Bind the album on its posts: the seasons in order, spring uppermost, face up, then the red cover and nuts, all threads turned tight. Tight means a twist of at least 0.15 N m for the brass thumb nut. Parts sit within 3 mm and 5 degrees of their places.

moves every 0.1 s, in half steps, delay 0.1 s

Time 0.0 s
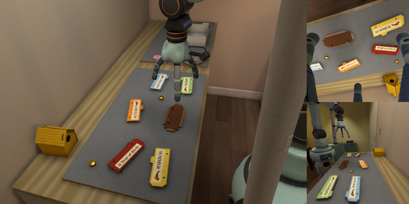C539 R519599395500600500412500453142t500418647i571541647m429541647e583496353

hold
B501498500
B504493500
B508485500
B512478500
B515473500
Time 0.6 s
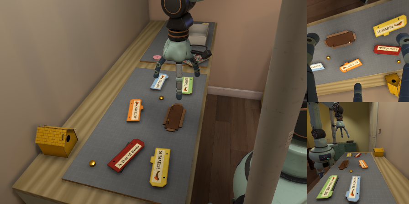C539 R523599400500600501412500453142t500418647i571541647m429541647e587496358

B517469500
B518467500
B518468499
B517470499
B514473500
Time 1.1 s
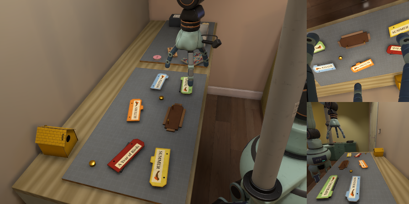C539 R533599416500600500412500453142t500418647i571541647m429541647e595496372

B511479500
B508485500
B505492500
hold
hold
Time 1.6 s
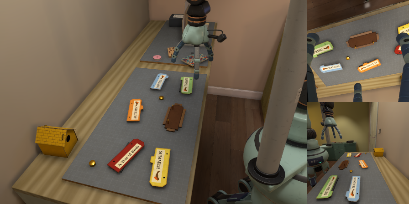C539 R538599424500600500412500453142t500418647i571541647m429541647e602496382

hold
hold
hold
R492512516t500505500i495497500m505497500
R484524532500504500500t500512500i490494500m510494500
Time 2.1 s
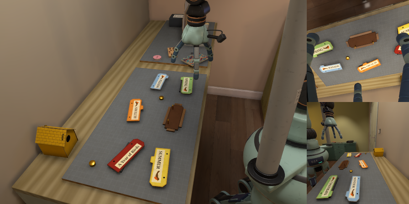C539 R537600425500600500412500453142t500419647i570540647m430540647e600496383

R477536551500510500500i490494500m510494500
R469546567500516500500t500509499i491495499m509495499
R465554576500522500500t500506500i491495500m509495500
R463556580502526501500t500506500i490495500m510495500
R463556580502528501500t500506500i496498500m504498500
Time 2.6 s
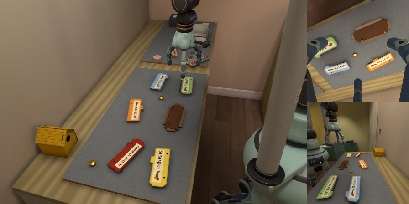C539 R529612443500600500405500468111t500434647i554531647m446531647e585503397

R464556578502530501500t500507500i496498500m504498500
R463556580502530501500t500501500i499499500m501499500
R463558580502530501500t500505501i487492500m513492500
R463556580502528501500t500501500i498499500m502499500
R463556580502528501500t500502500i498499500m502499500
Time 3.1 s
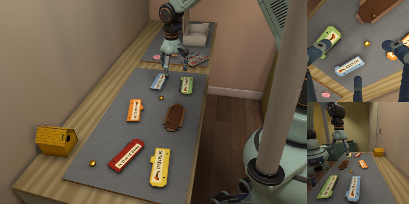C539 R519627465500600499400500495092t500441647i545526647m455526647e570517415

R463556580502530501500t500502500i505503500m495503500
R462558582502530501500t500502500
R462558582502530501500
R461556579502528501500
R463554575502524501500
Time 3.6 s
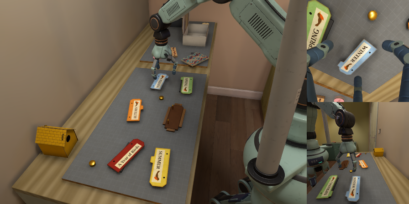C539 R509643487500600499403501523098t500443647i549529647m451529647e559540430

R468548569502518501500
R475536555502510501500
R481526538
R488514519502502501500
hold
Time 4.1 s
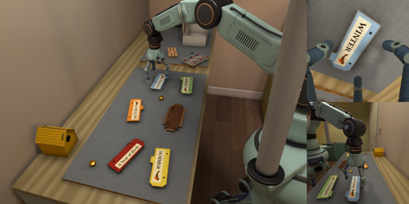C539 R503652499500600499405501531098t500443647i549529647m451529647e555557438

R500500500502500501500
hold
hold
R503516499501500503500
R504532496
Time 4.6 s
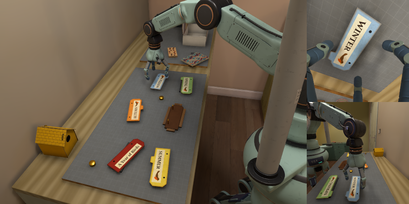C539 R503653500499600501405499531098t500443647i549529647m451529647e555558438

R504542496502500501500
R504542497
R501534498
R500524500
R500514500
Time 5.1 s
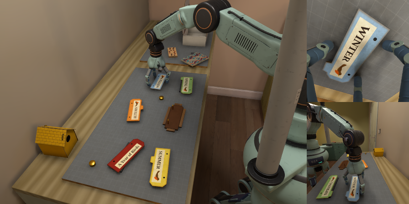C539 R504663499499600501405499531098t500443647i549529647m451529647e554562439

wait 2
R500500500
Rt500506500i496497500m504497500
Rt500511500i491494500m509494500
Rt500501500i500500499m500500499
Rt500502500i496498500m504498500
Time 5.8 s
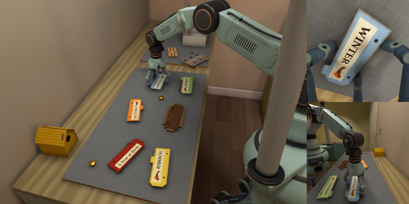C539 R504663499499600501405499531085t500450647i544525647m456525647e554562439

Rt500504500i496498500m504498500
Rt500502500i496498500m504498500
Rt500504500i496498500m504498500
Rt500503499i495497499m505497499
Rt500508498i490494498m510494498
Rt500512498i486492497m514492497
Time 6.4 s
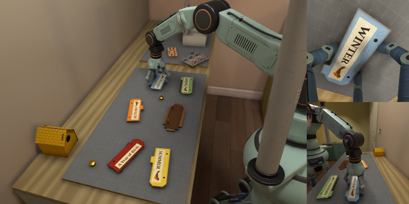C539 R504663499499600501405499531076t500452647i539523646m461523646e554562439

Ri488492498m511493498
R500490500i491492499m507494499
R500478500t500509499i497493500m501496500
R500472500t500507500i500494500m498497501
R500472500t500506500i501495500m497497501
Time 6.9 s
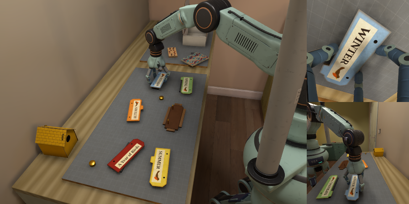C539 R504660499499600501405498531072t500453647i536523646m465522646e554560438

R500480500t500505500i501496500m497498501
R500494500t500504500i501497500
Ri501497500m498499500
Ri501498500
R502498496t500504500i502498500m498500500
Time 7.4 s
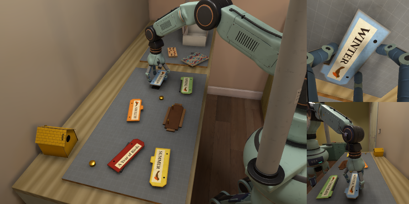C539 R504657499499600501405498531074t500452647i538523647m463522647e555558438

R506494483
R512486466i501498500
R519480444t500503499m498499500
R526478426
R529480414500498500500
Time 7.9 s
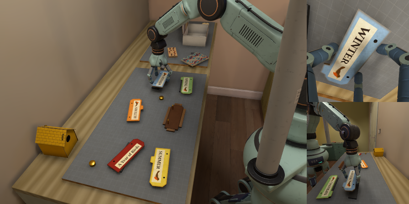C539 R508654487499600502405498531075t500452647i538524647m462523647e557544432

R533484407
R534492405500496500500t500505500i499496500m500497500
R535498406t500506499i498495499m501496499
R534502405498498499500
R534504405498498499500t500505500i500496500m499497500
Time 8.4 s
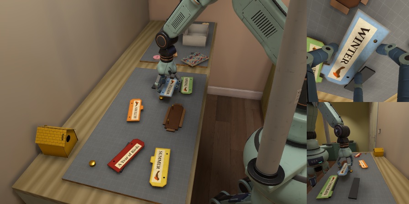C539 R517652461498600503404497529074t500452646i538523646m463522646e562527420

R533506407t500504500i501497500m499498500
R534506405498498499500i501498500m499499500
R531504410m499499500
R528504420499498497500i500497500m499498500
R522502437t500506500i499496500m500497500
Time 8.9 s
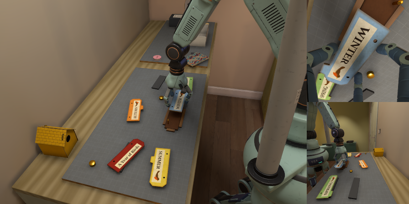C539 R525654437498600503404498527075t500452647i539523646m462523647e564518410

R514502458500498500500i498496500
R509502478
Rt500505499i500497500
Rt500504499m499498500
Ri501498500
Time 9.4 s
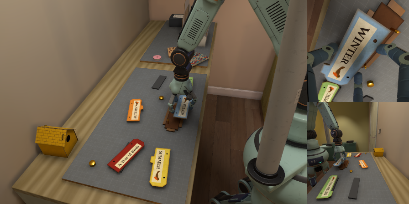C539 R527654431498600503404498526075t500452647i538523647m462523647e565516407

R496500498m499499500
R480500490498502499500t500504500
R465500480i500497500m499498500
R458502477t500505500i499497500
R460502478500502500500m500497500
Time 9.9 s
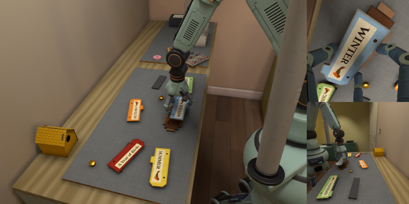C539 R521654428499600502404499527075t500452647i538523647m462523647e561518406

R476504486
R493506496
R500508500m499498500
R500510500t500504500i500498500m499499500
hold
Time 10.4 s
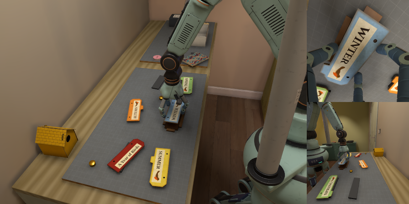C539 R518656426499600502404498528075t500452647i538523647m462523647e559519406

Ri501499500
Rm499499500
hold
Ri500497499
R502500501t500504499m499498500
hold
Ri500497500
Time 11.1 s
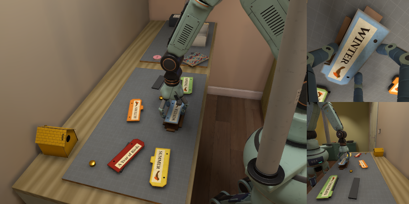C539 R518656426499600502404498528075t500452647i538523646m462523647e559519406

Rm499497500
Rt500505500i499496500m500497500
Rm500496500
hold
Rm500497500
Rt500504499i500498500m499499500
Ri501498500
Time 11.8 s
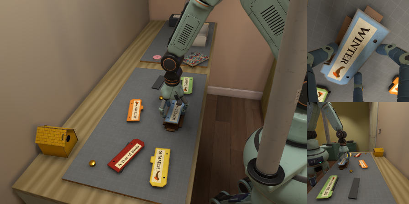C539 R518656426499600502404498528075t500452647i538523646m462522647e559519406

R499500497
Ri500497500
R500500500t500506500i498496500m501497500
Rt500507500i498495500
hold
Rt500505500i500496500m500497500
Ri500497500m499498500
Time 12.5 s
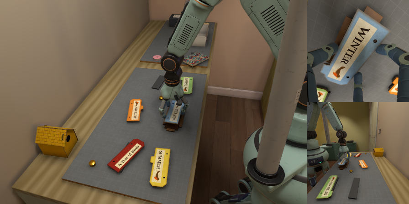C539 R518656426499600502404498528075t500452647i538523647m462522647e559519406

Rt500504500i501498500m499499500
R500500500500498500500
R500502500i501499500
R500506500m499499500
R500510500t500503499
R500512500i500498500
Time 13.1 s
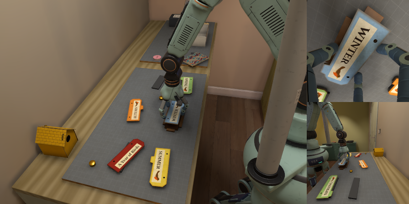C539 R518657426499600502404498527076t500452647i539523647m462523647e558520406

R500514500
R500516500t500506499i499496499m500497499
R500516500t500507499i497495499m501496499
R500514500
R500512500t500505500i499496500m500497500
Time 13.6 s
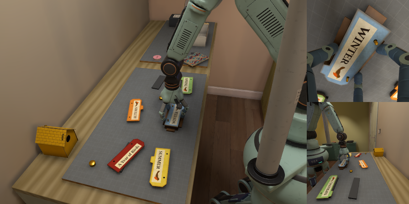C539 R518661426499600502404498527074t500453646i538523646m463523646e556523407

R500508500i500497500m499498500
Rt500504500i501498500
Rm499499500
Rt500504500
Rt500503500
Rt500501500i500499500m500499500
Rt500499500i501501500m499500500
Rt500497500i503502500m497502500
Rt500495500i505503500m495503500
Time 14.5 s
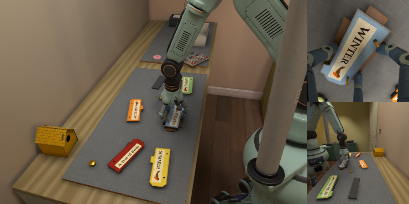C539 R518662426499600502404498527076t500451647i538524646m462523646e555523408

Rt500493500i509504500m492504500
Rt500497500i509504500
Ri508503500
hold
Ri500499500m499500500
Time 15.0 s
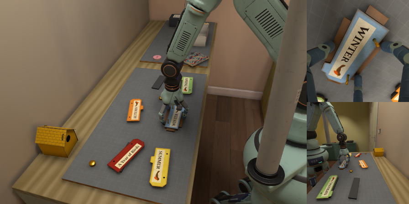C539 R518662426499600502404498527093t500446647i549528646m454527646e555523408

Ri498499500
Ri497499500
Ri498499500
R500498500t500494499i504503500m494503500
R499486502t500490499i508505500m490505500
R495470502t500490500
R483456507m495503500
R463448515500498500500t500498500i502501500
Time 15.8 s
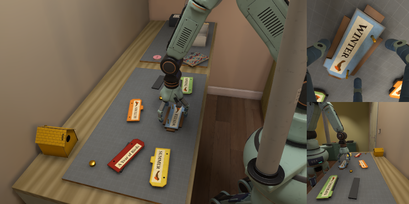C539 R516656427499600502404498527112t500436647i555532646m445532646e558520406

R441460524498492499500
R423476533498488499500
R414492538500486500500
R412500539500484500500
R412504537500482500500
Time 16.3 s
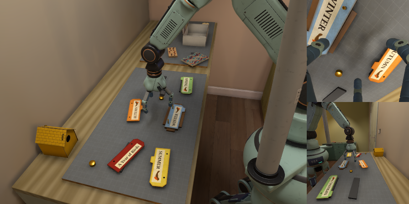C539 R496650435500600501401499517112t500436646i555532647m444532647e551527408

R412504537500484500500
R421502534502486501500
R429502532501488503500
R444502523501492503500
R463502515
